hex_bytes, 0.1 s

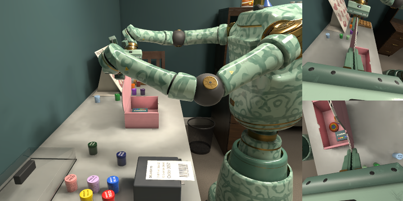R -106 250 1102, -2 91 -41, -100 -1 3, 2. L -111 186 872, 1 38 92, 100 1 -2, 2. Base. Camera 1207, 0 33 94, 100 1 0

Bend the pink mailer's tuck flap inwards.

800800800800800800FEE80280580380D7F9813FF9800800800
